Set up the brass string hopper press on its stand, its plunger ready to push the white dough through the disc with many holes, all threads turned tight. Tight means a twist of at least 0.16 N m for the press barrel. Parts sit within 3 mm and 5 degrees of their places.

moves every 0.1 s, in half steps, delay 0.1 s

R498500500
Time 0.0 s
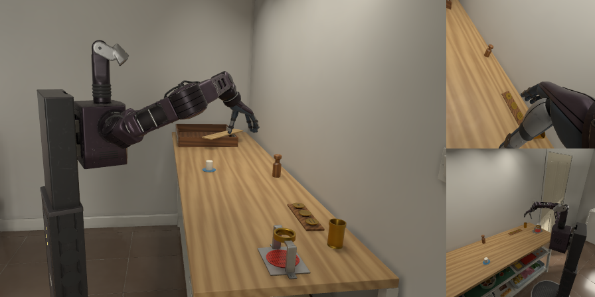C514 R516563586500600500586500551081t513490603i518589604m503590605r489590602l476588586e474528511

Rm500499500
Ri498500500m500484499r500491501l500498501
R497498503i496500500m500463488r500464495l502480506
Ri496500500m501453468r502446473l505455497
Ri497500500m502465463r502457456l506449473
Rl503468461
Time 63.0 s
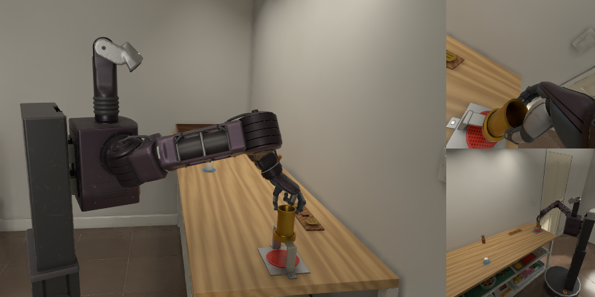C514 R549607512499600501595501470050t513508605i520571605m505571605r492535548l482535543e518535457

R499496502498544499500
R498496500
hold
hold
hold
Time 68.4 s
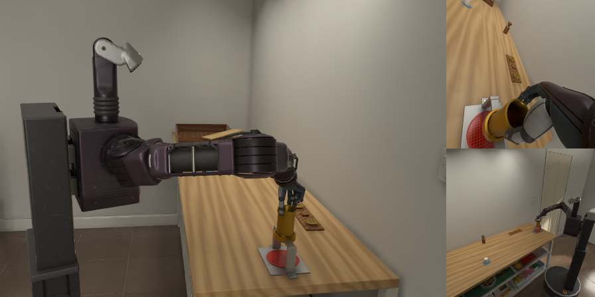C514 R549607512499600499572501570050t512509605i521571605m505572605r492533550l483533546e515547433

R498496500500608498500e520486563
R498498500500608498500e518470584
R498498499500604498500e510444599
R496496499498594499500m499490498r499501499l500501499e499432605
R498496499498580499500e490436595
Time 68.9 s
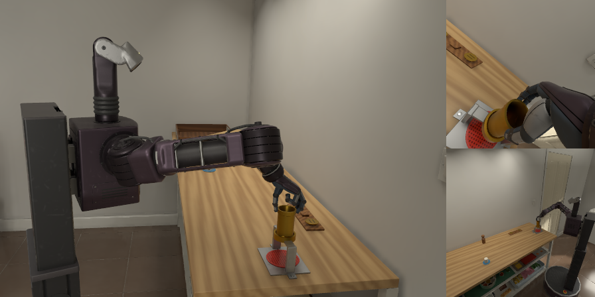C514 R549607512499600500600501497050t512508605i521570605m506571605r492533549l482533544e518541448

R497496497500566498500e486452579
R495496497500556498500t506518498i497490499m499489498r500501499l500501499e486464567
R495496497500548500500e488474559
R496496499500538500500t508519498r500501500e489480546
R497496503500524500500
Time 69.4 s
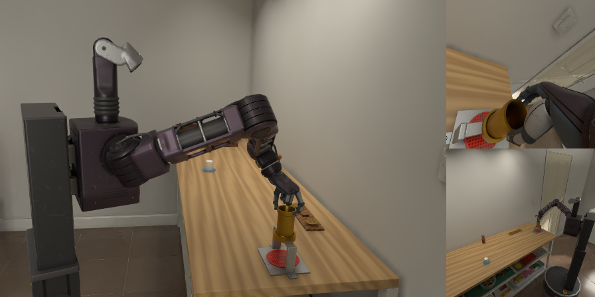C514 R549607511500600500584500445049t509508604i521570605m505569605r492534547l482535543e516530467

Rt510519498m500492499r500501500
R499498502
Rt513519498m499492499r500501499
Rt513518498
Rt506509500i499495500m499496500
R499498502500500500500t499500500i500501500m501500500r500500501e495492505
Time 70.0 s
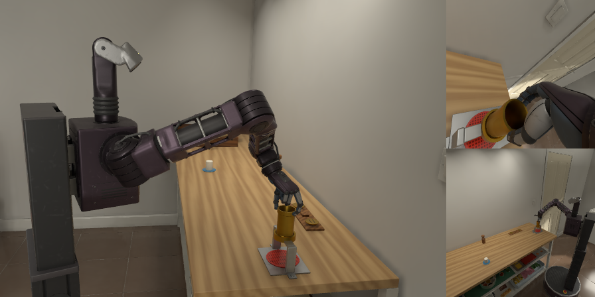C514 R549607511500600499578500437049t508508604i521570605m505569605r492536547l482535543e515528471

Rt499498500i500502500m501502500e495490505
R499498502500498500500t500496500i500504500m501504500
R499496502500496500500t502493500i500508500m500509500r500499502l500499502
R498494500500492500500t504494500i499507500r500499504l500498505
R496490501500486500500t504497500i499504500m499505500r500499503l500499503
